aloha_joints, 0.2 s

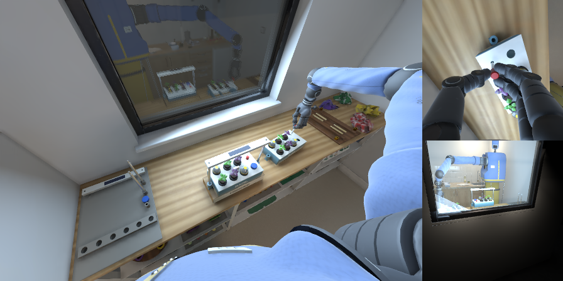R joints 94 57 -123 56 -68 18 -80, 791 -792 168, -4 0 -100, -99 15 4, 4, tips 0 -14 176, 15 12 178, -15 13 177. Torso joints 930. Base. Camera 135 -28 884, 66 -14 -74, -21 -98 -1
[1.646, 0.991, -2.140, 0.981, -1.195, 0.306, -1.388, 0.03, 0.000, -0.014, 0.176, 0.015, 0.012, 0.178, -0.015, 0.013, 0.177, 0.930, 0.000, 0.000, 0.000]

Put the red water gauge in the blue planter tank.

[1.635, 0.970, -2.147, 0.949, -1.204, 0.324, -1.398, 0.00, 0.000, -0.006, 0.172, 0.015, 0.005, 0.175, -0.015, 0.007, 0.176, 0.930, 0.000, 0.000, 0.000]
